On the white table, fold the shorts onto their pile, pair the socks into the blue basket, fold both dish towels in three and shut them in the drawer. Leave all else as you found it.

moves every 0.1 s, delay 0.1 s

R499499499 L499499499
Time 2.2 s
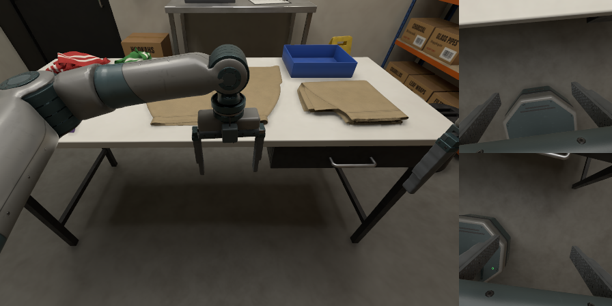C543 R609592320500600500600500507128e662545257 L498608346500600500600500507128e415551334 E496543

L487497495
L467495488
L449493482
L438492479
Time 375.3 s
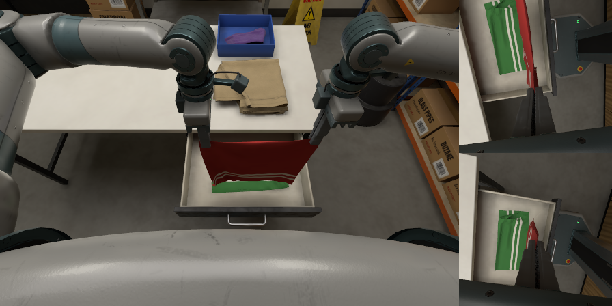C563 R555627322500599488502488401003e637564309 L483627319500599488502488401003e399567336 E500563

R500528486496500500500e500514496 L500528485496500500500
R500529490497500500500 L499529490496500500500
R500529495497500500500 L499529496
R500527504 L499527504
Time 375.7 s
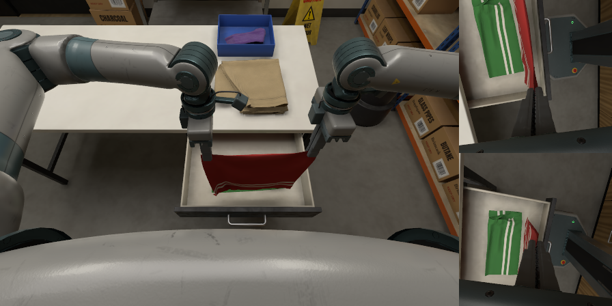C563 R555636317500599484502484401003e637569307 L483636315500599484502484401003e399574335 E500563

R499525511 L499525511
R499522518 L499523518
R499520522501500500500 L499521522
R499519525 L499519525501500499500
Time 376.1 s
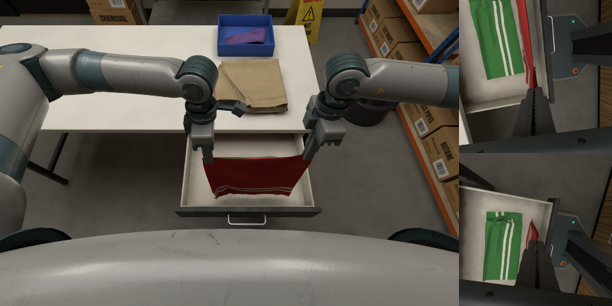C563 R555645320501598482502482402003e635573307 L483645317500598482502482402003e398579333 E500563

R499518526502500500500 L499517526502500499500
R500518526502500500500 L499518526
R500518525503500500500 L499519525502500500500
R500519524 L499520524502500500500
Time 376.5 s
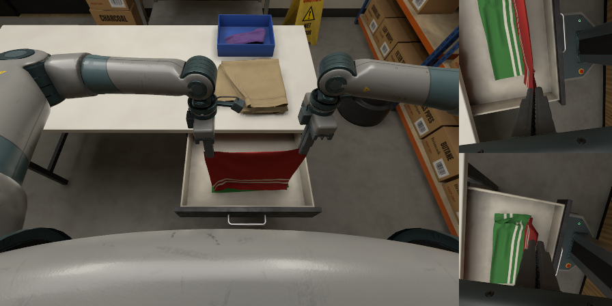C563 R555650328500599483502483402003e633576309 L483650325501599483502483401003e398581332 E500563

R499520524503500500500 L500521523503500500500
R500521524 L499521523503500500500
R499522523503500500500 L499522523503500500500
R499523522503500500500 L499522523503500500500
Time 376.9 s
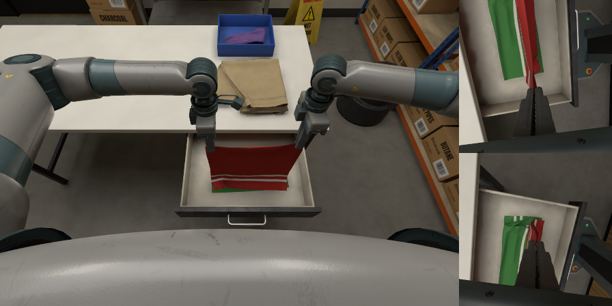C563 R555657336500599485502485401003e631579310 L483657333501599485502485401003e399584331 E500563

R499523522504500500500 L499523522503500500500
R500523522504500500500 L500523522504500500500
R500523522505500500500e491507505 L500523522505500500500e507506500
R500523521505500500500 L500523522505500500500
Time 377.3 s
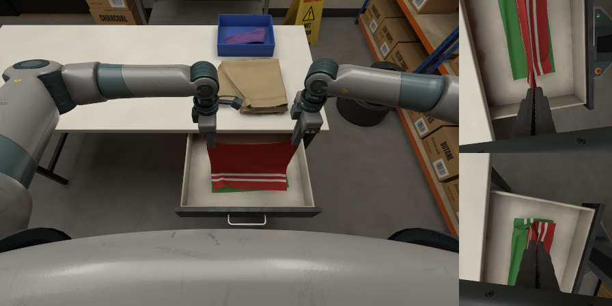C563 R555666345500599489502489401003e628582311 L483666342500599488502488401003e401586331 E500563

R500523522505500500500 L499523522505500500500
R499523521506500500500 L499524521506500500500
R499523520506500500500 L499524520507500500500
R499520517506500500500 L499521516506500500500
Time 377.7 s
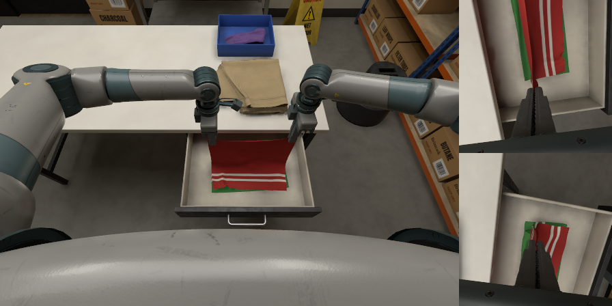C563 R555674352500600494502494400003e625585313 L483674349500600493503493400003e403589331 E500563

R500516512505500500500 L499515512505500500500
R500509507 L499509507
hold
hold
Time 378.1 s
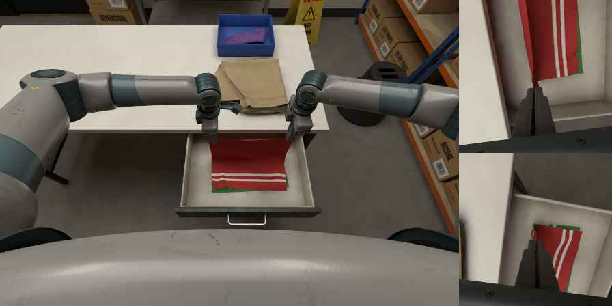C563 R555680357500600499503499400003e623588312 L483680354500600499503499400003e404591330 E500563

hold
hold
hold
hold
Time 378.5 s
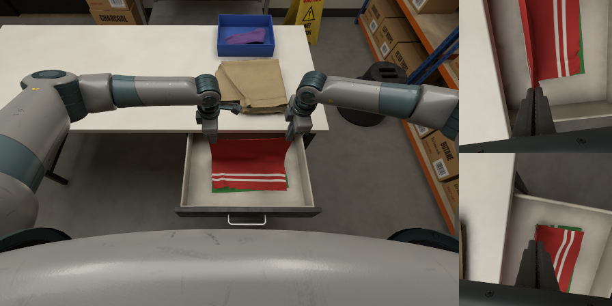C563 R555680357500600500503500400003e623588313 L483681354500600499503499400003e404592330 E500563

hold
hold
hold
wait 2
R500501495501500500500 L500501495501501500500
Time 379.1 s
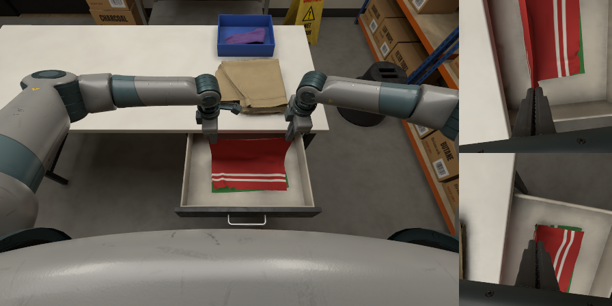C563 R555680357500600500503500400003e623588313 L483680354500600499503499400003e404592330 E500563

R500503490 L500503491
R500505483502501500500 L500505485502501500500
R500507478502501500500 L501507481
R500510476502501500500 L500510479503500500500
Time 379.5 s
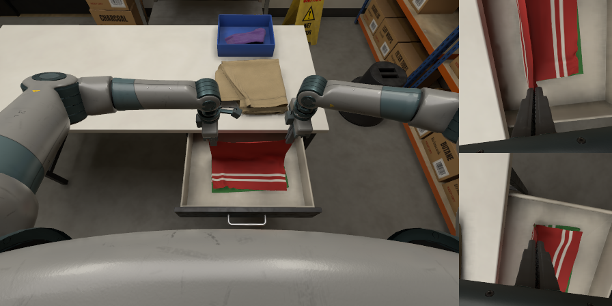C563 R555682354500600501502501400003e624589311 L483682351500600501502501400003e404593329 E500563

R500513477502501500500 L500514479
R500516478503501500500 L500517480503501500500
R499518478 L500518481
R500518479503500500500 L500518481503501500500
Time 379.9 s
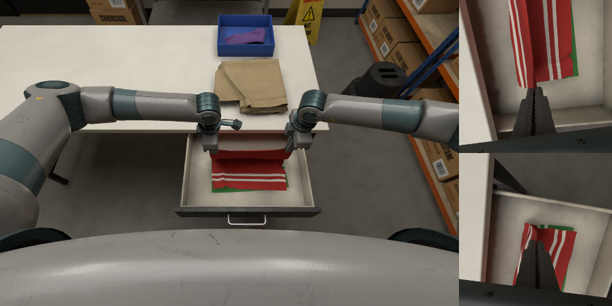C563 R555685348500600503501503400003e627591308 L483686346500600503502503400003e403596327 E500563

R499518479503500500500 L500518481
R499518480 L499519481503501500500
R499519479503501500500 L499519482503500500500e501512493
R499519480 L499520482503500500500
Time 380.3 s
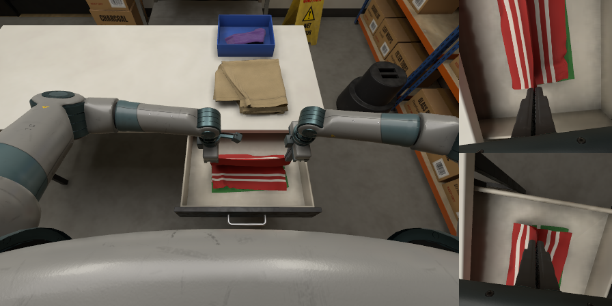C563 R555693340500600506501506400003e628595304 L483693339500600506501506400003e403601324 E500563

R500519480503500500500 L500519483503500500500
R500519481503500500500 L500520482503501500500
R500520481503500500500 L500520483503501500500
R499520481503501500500 L499520483503501500500
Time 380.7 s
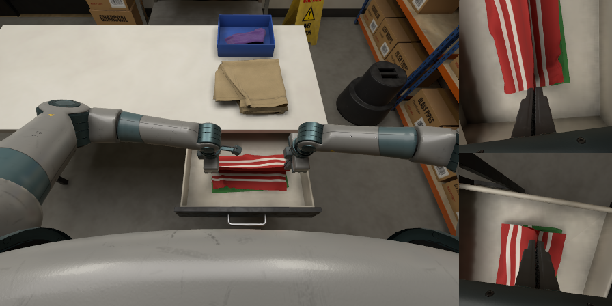C563 R555698335500600509501509400003e629600300 L483699335500600509501509400003e403605322 E500563

R499520481503501500500 L499520483
R499520481503501500500 L499520483503500500500
R499520482504500500500 L499521483504500500500
R500520482504500500500e499512490 L499521484504500500500
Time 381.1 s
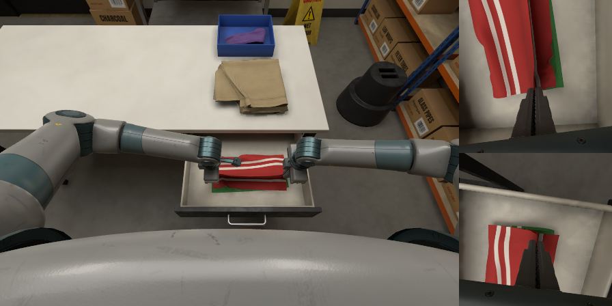C563 R555706328500599512500512401003e629604296 L483706329500599512500512401003e403610318 E500563

R500520483504500500500 L499521485504501500500
R500517486504500500500 L499517488504501500500
R499513489 L499513490
R499507493502500500500 L499508494502500500500
